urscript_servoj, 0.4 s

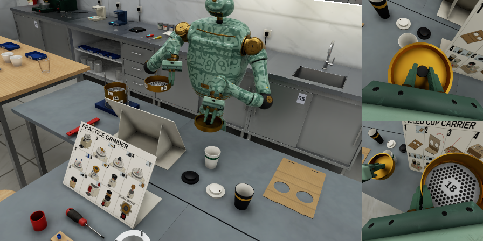R joints 48 22 -42 132 93 -139 -91, 427 -70 305, 47 29 -83, 52 -85 0, 4. L joints 28 33 -39 124 51 -119 -84, 472 206 184, 60 10 -80, 17 -99 1, 27. Torso joints 387. Base. Camera 1616 732 939, -73 -44 -52, -55 84 5
servoj([0.8365, 0.3880, -0.7290, 2.3043, 1.6275, -2.4222, -1.5967]) # right
rq_move(246) # right
servoj([0.4886, 0.5697, -0.6884, 2.1711, 0.8938, -2.0749, -1.4606]) # left
rq_move(193) # left
set_torso([0.387])
set_base([0.000, 0.000, 0.0000])

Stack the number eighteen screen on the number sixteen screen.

servoj([0.8389, 0.3894, -0.7317, 2.3068, 1.6281, -2.4256, -1.5936]) # right
rq_move(255) # right
servoj([0.4881, 0.5678, -0.6892, 2.1732, 0.8933, -2.0788, -1.4583]) # left
rq_move(216) # left
set_base([0.000, -0.043, -0.0001])
